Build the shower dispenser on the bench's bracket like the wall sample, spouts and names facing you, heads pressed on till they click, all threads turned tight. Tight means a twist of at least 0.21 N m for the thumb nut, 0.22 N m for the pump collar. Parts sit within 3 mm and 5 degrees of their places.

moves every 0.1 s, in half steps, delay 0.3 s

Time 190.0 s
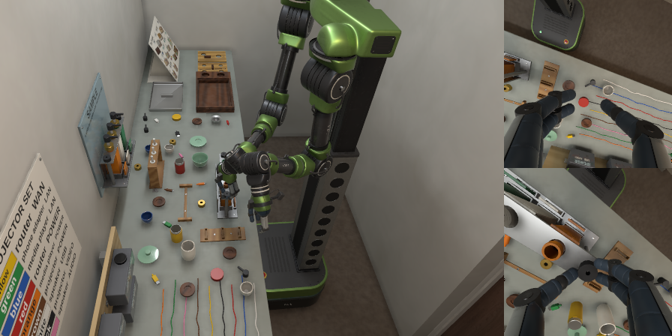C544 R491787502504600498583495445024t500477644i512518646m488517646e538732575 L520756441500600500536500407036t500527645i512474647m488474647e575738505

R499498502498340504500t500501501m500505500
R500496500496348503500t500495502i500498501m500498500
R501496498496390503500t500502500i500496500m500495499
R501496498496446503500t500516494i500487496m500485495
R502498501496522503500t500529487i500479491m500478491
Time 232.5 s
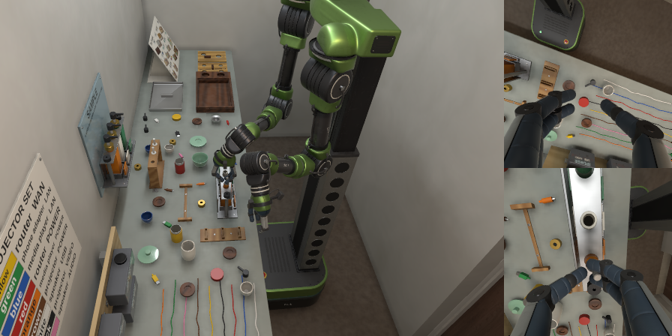C544 R487780516502600499599498511017t500482646i512515646m488516646e545737593 L520756441500600500536500407036t500527645i512474647m488474647e575738505

R501496503i500498500m500498500
R501476503
R501452503
R498432504
R492424507
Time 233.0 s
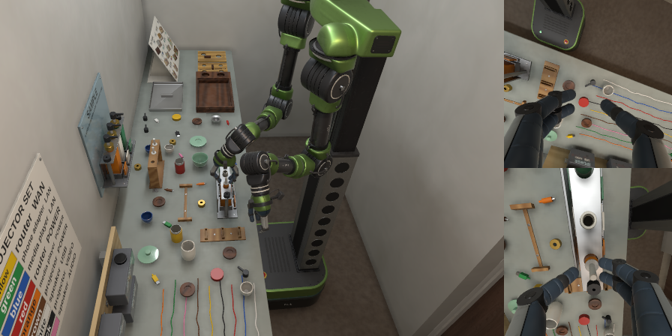C544 R487780516502600499599498511027t500478645i512522647m488522646e545737593 L520756441500600500536500407036t500527645i512474647m488474647e575738505

R475430516500502500500
R456442527501504498500
R427454543501506498500
R400462555501506498500
R377468568501508498500
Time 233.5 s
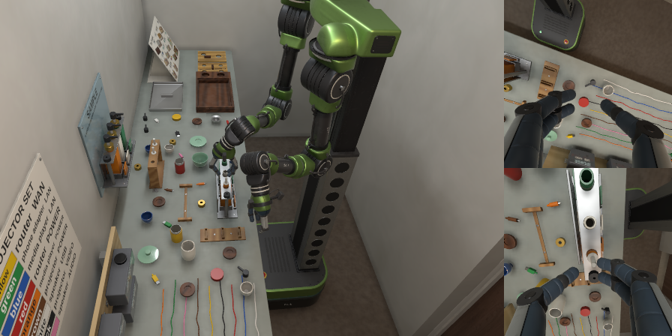C544 R484767518502600499599498510026t500478645i512521647m488521646e543737591 L520756441500600500536500407036t500527645i512474647m488474647e575738505

R366472576500508500500
R360478579500508500500
R357480580500508500500
R357482580502508501500
R356486582502508501500
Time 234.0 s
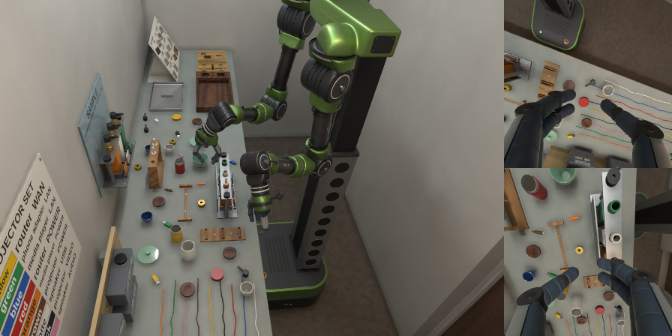C544 R464761529503600499600497505026t500478645i512521647m488521646e534735589 L520756441500600500536500407036t500527645i512474647m488474647e575738505

R356488582502508501500
R356492582500508500500
R356494582500508500500
R357498580500508500500
R366504576500508500500
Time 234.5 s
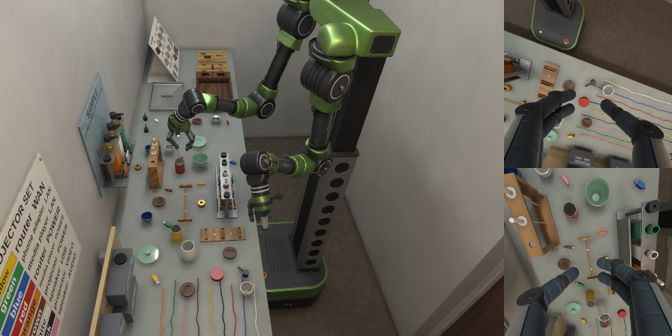C544 R435758544504600500600496500026t500478645i512521647m488521646e518730587 L520756441500600500536500407036t500527645i512474647m488474647e575738505

R382512568
R410524554502506501500
R436536539
R465550522
R484560512
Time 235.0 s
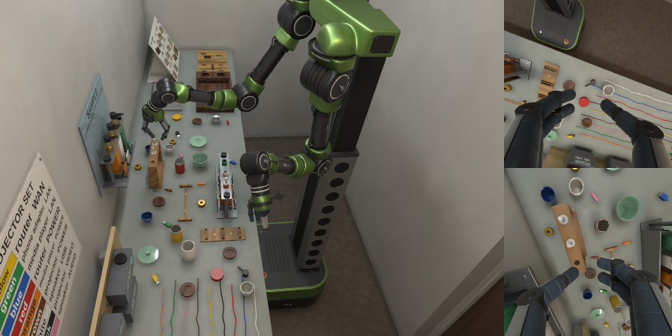C544 R409760559506600500600494495026t500478645i512521647m488521646e501722588 L520756441500600500536500407036t500527645i512474647m488474647e575738505

R497564505
R501558503
R502540501
R502522501
hold
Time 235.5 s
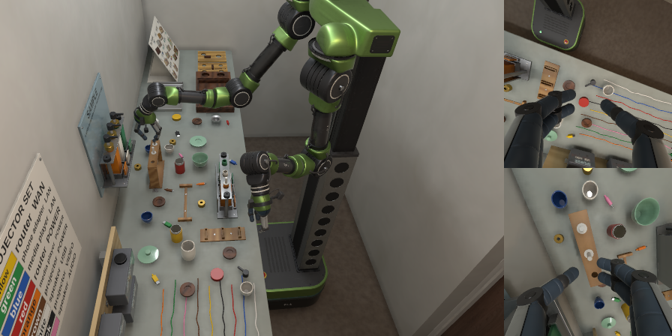C544 R402770563505600500600495494026t500478645i512521647m488521646e499720589 L520756441500600500536500407036t500527645i512474647m488474647e575738505

hold
hold
hold
R502514501
R502528501
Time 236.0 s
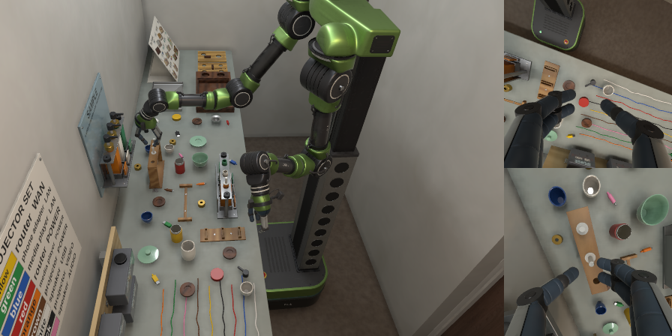C544 R402774563505600500600495494026t500478645i512521647m488521646e499721589 L520756441500600500536500407036t500527645i512474647m488474647e575738505

R502540501
R502540501
R504536502
R504528502
R504518502
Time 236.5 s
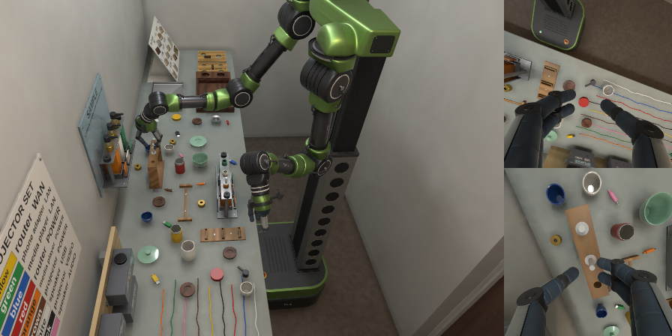C544 R402779563505600500600495494026t500478645i512521647m488521646e499720589 L520756441500600500536500407036t500527645i512474647m488474647e575738505

hold
hold
Rt500504500i500496500m500496500
Rt500505500i500495500
Ri500495500m500496500
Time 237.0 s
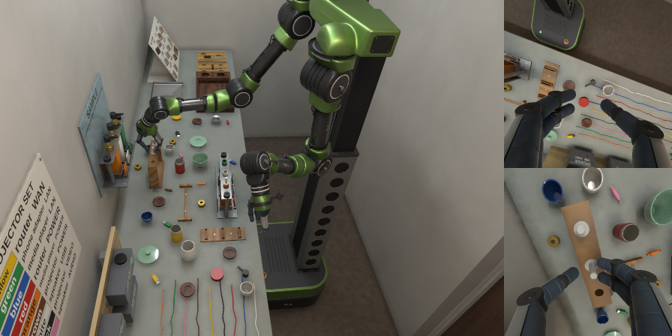C544 R402783563505600500600495494026t500478645i512521647m488521646e499720589 L520756441500600500536500407036t500527645i512474647m488474647e575738505

Rt500505500i500495500m500496500
Rt500505500i500495500m500496500
Rt500505500i500495500m500496500
Rt500505500i500495500m500496500
Rt500505500i500495500m500496500
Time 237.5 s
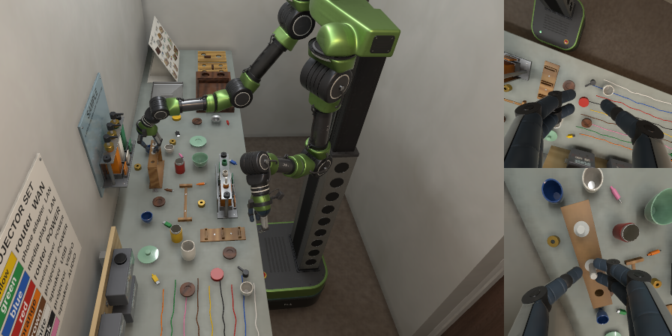C544 R402783563505600500600495494013t500485645i512514647m488515646e499720589 L520756441500600500536500407036t500527645i512474647m488474647e575738505

Rt500505500i500495500m500495500
Rt500505500i500495500m500495500
Ri500495500m500495500
Rt500499500m500495500
Rt500503499i500497499m500498499
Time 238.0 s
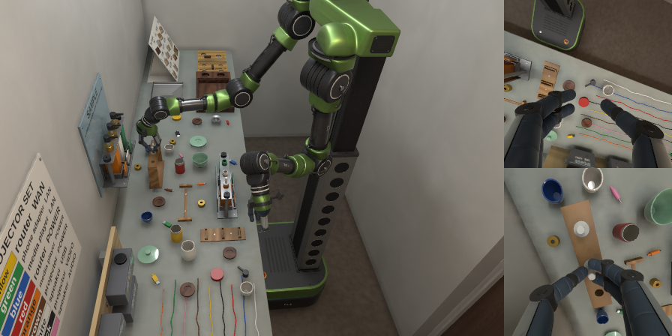C544 R402783563505600500600495494000t500492646i512508647m488510647e499720589 L520756441500600500536500407036t500527645i512474647m488474647e575738505

Rt500507496i500495497m500495497
Rt500509496i500495497m500495497
hold
hold
R500490500499500497500
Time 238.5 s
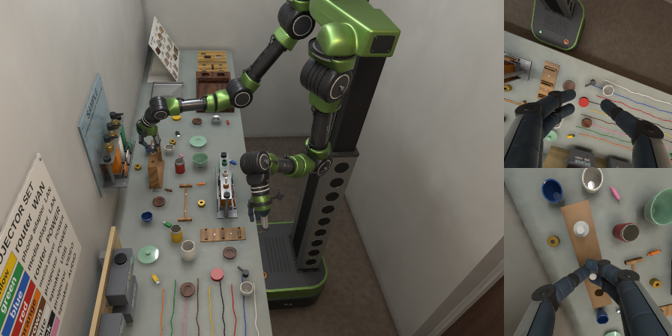C544 R402783563505600500600495494000t500495644i512503646m488507646e499720589 L520756441500600500536500407036t500527645i512474647m488474647e575738505

R499480502499500493500
R499460502
R499442502
R499422502
R502408501
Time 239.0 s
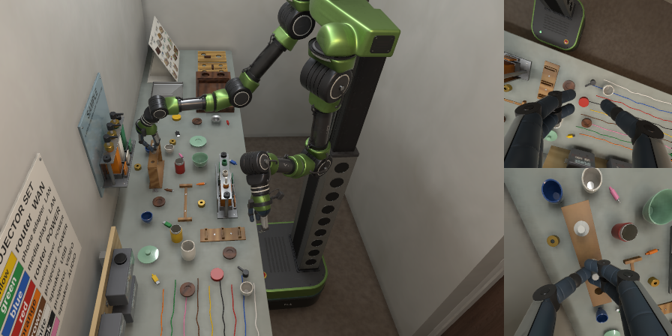C544 R402780563508600500599492494000t500496644i512503646m488506646e498719589 L520756441500600500536500407036t500527645i512474647m488474647e575738505

R504398502
R504396502
R502394501t500505498i500496498m500496498
R504396502t500506497i500495498m500495498
R507398499501498498500
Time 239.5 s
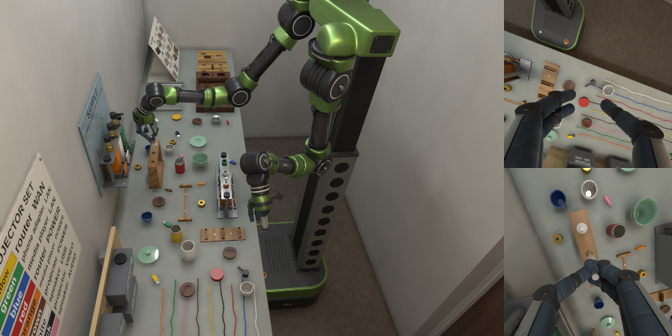C544 R402764563508600500599492494000t500496644i512503646m488506646e497719589 L520756441500600500536500407036t500527645i512474647m488474647e575738505

R515406497501496498500
R532420490501492498500
R554436484500488500500
R588448472500482500500
R618458461500478500500t500507497i500494497m500496498
